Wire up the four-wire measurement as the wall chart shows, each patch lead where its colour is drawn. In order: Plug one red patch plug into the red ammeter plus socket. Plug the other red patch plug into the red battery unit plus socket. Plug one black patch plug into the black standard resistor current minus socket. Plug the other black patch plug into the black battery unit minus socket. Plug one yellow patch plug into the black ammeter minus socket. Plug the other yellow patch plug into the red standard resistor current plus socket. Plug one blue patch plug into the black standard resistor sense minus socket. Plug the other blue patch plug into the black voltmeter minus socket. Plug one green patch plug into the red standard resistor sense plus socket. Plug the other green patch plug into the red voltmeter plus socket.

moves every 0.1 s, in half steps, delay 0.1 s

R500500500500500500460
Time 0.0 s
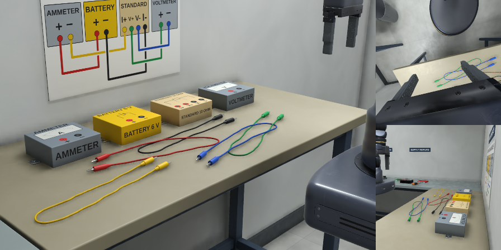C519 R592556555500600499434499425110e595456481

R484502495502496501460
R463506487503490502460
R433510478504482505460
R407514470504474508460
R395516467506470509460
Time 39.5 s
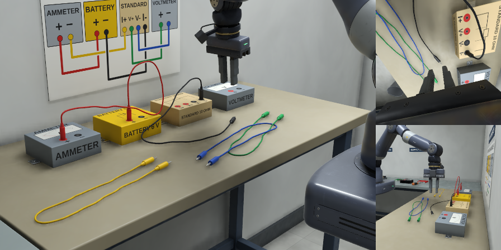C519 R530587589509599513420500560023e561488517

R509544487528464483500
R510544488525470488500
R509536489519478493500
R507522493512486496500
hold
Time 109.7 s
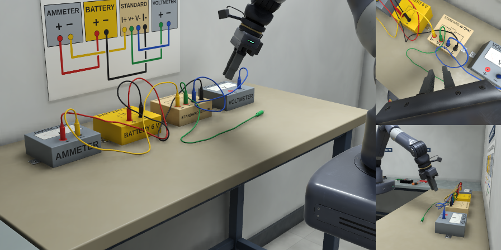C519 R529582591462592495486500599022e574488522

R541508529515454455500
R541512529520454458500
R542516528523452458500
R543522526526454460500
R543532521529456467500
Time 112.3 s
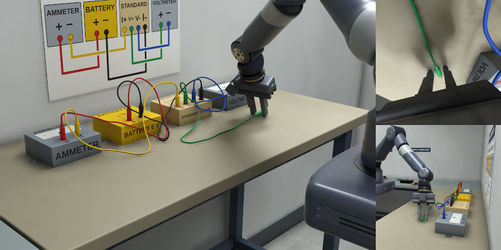C519 R555614608523591535416500554026e564503529

hold
hold
hold
hold
hold
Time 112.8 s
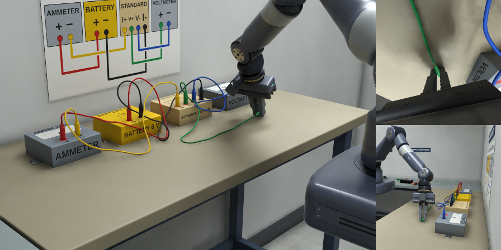C519 R554614608523591535416501554010e564503529

R501490498498502503500
R501468498494508506500
R502438501486516510500
R500418500476526518500
R497416501471532526500
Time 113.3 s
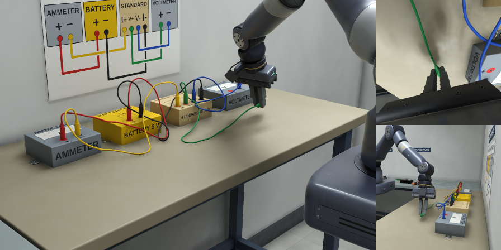C519 R555605608520594526421500562010e566500528

R496424502469536530500
R496438502469536532500
R496446502472536535500
R498454503476536537500
R498464503479538539500
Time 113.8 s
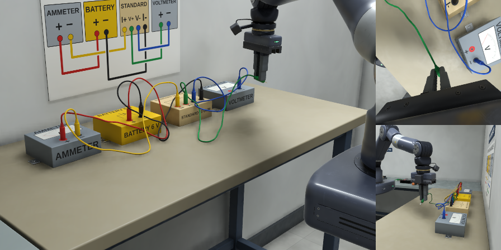C519 R553587609495600496446500584010e575502532

R499470504482538538500
R501476503484538539500
R501480503487538542500
R499484504492538541500
R498488503495538540500
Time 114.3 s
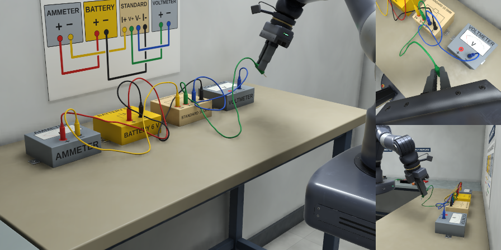C519 R553580611455589490480501598010e586505535

R498490503497538541500
R498492506500538540500
R496494507503538538500
R490494508506538538500
R483498511507538536500
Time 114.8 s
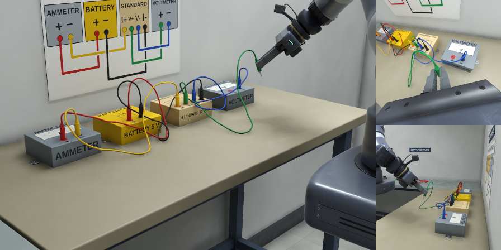C519 R551579613426566512517501599010e595498532

R477502513508536532500
R470506516510534525500
R469508518508528520500
R474508514506522513500
R485506509504514508500
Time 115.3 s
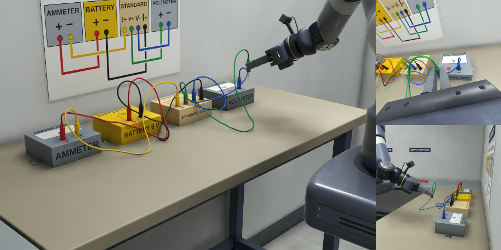C519 R545580617420545540546501589010e594496531

hold
R498498499
hold
hold
hold
R487498516
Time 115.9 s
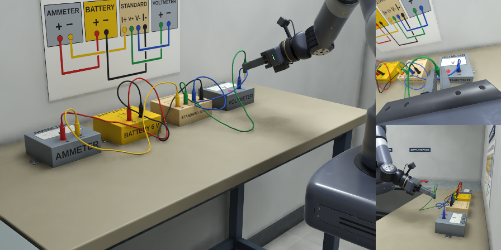C519 R543581618421543544549501587010e592496532

R472500535
R463508545502498501500
R462514547
R472526535
R486536517500502500500
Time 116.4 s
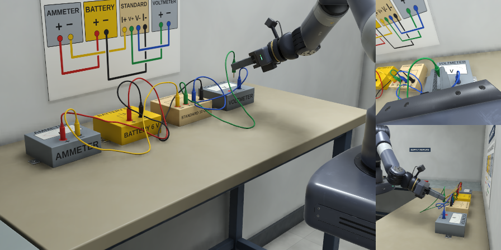C519 R535584629420542544548501588010e588505536

R496536507
R499530502
R501522498
R501516496
R502510497
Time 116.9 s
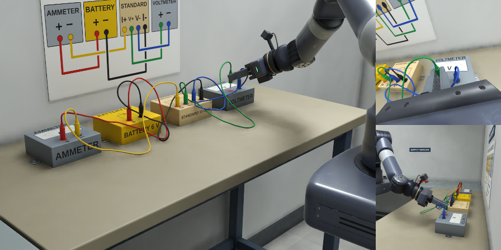C519 R534593630421542544549501587010e587513539

R501508498
R501510498
R499508497
R499504497
hold
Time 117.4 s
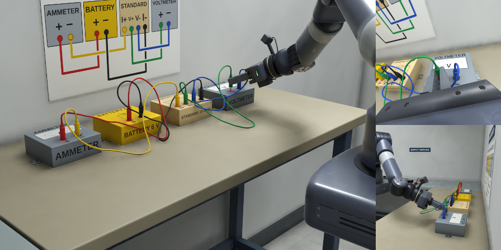C519 R534595630421542544549501587010e587515540

hold
R499510497
R499518497
R498524499
R498524499
R498528499
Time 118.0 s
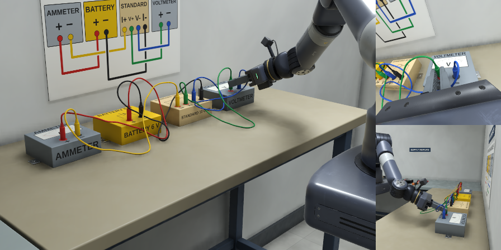C519 R534597630420541544549501587010e587517540

R498532499
hold
R499520497
R499512497
R499502497
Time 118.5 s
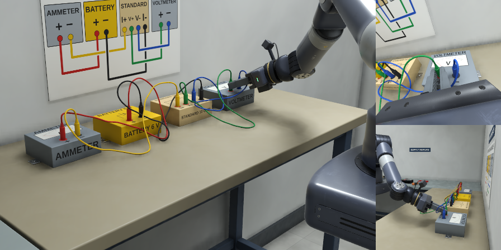C519 R534598630420540545549501587010e587519541

R499500497
hold
hold
R498500499498500499512
hold
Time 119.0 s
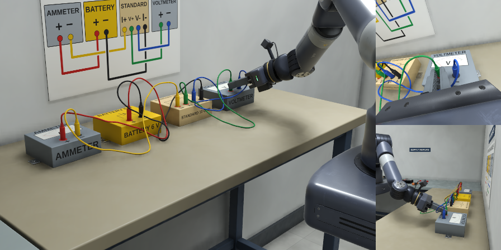C519 R534598630420541544549501587010e587518541

hold
hold
R510492492
R525484483
R536472467499500497500
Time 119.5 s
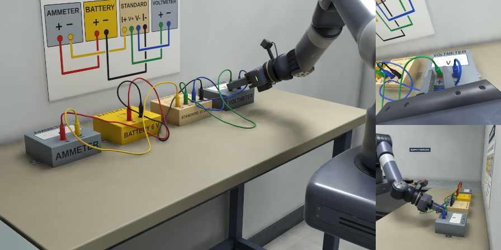C519 R534598630421542544549501587022e587517540

R537458443496500492500
R531450427494500487500
R521448421493500486500
R512448417491498485500
R507448416491498485500
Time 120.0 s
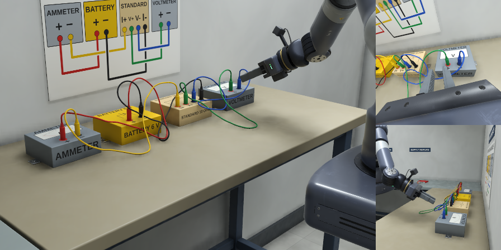C519 R543588615425550543550501587022e591496531

R504452421491500485500
R503460430493500486500
R503466445495498489500
R503474459496498492500
R502484475496500495500
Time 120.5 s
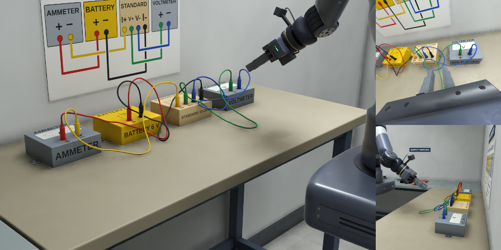C519 R544576595431562539549500587022e590477516

hold
hold
hold
hold
hold
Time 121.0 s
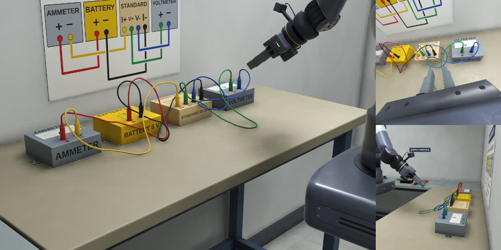C519 R545574592433564538549500587022e590474513

hold
hold
hold
hold
hold
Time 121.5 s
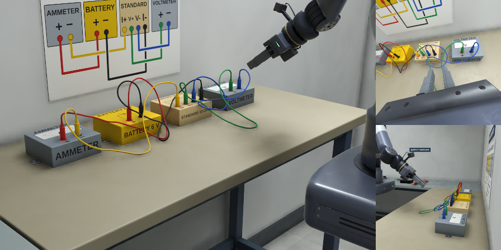C519 R545574592433564537549500587022e590474513

done
